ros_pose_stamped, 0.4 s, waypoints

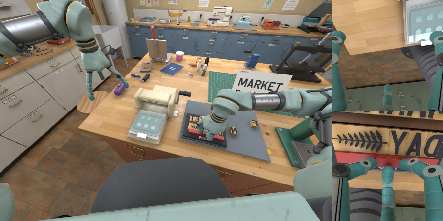R 360 -236 61, 3 0 -100, -72 -69 -2, 27, tips 0 -29 146, 23 17 146, 7 -4 132. L 531 217 264, 0 0 -100, 0 -100 0, 142, tips 0 82 147, 71 -41 147, -71 -41 147. Base. Camera 104 -7 560, 66 -6 -75, -9 -100 0
right_pose: {position: {x: 0.3603, y: -0.2358, z: 0.0612}, orientation: {x: -0.920, y: 0.392, z: -0.016, w: 0.005}}
right_gripper: {position: 0.0274}
right_thumb: {thumb_x: 0.0000, thumb_y: -0.0288, thumb_z: 0.1458}
right_index: {index_x: 0.0226, index_y: 0.0168, index_z: 0.1459}
right_middle: {middle_x: 0.0072, middle_y: -0.0040, middle_z: 0.1318}
left_pose: {position: {x: 0.5312, y: 0.2169, z: 0.2637}, orientation: {x: -1.000, y: 0.000, z: 0.001, w: 0.000}}
left_gripper: {position: 0.1421}
left_thumb: {thumb_x: 0.0000, thumb_y: 0.0820, thumb_z: 0.1466}
left_index: {index_x: 0.0711, index_y: -0.0410, index_z: 0.1465}
left_middle: {middle_x: -0.0711, middle_y: -0.0410, middle_z: 0.1465}
base: {forward: 0.0000, left: 0.0000, turn_left: 0.000}

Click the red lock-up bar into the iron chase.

right_pose: {position: {x: 0.3630, y: -0.2338, z: 0.0576}, orientation: {x: -0.920, y: 0.391, z: -0.020, w: -0.026}}
right_gripper: {position: 0.0126}
right_thumb: {thumb_x: 0.0000, thumb_y: -0.0204, thumb_z: 0.1429}
right_index: {index_x: 0.0148, index_y: 0.0061, index_z: 0.1415}
right_middle: {middle_x: 0.0070, middle_y: -0.0037, middle_z: 0.1325}
left_pose: {position: {x: 0.5310, y: 0.2166, z: 0.2638}, orientation: {x: -1.000, y: 0.000, z: 0.000, w: 0.000}}
base: {forward: -0.0002, left: 0.0004, turn_left: 0.001}
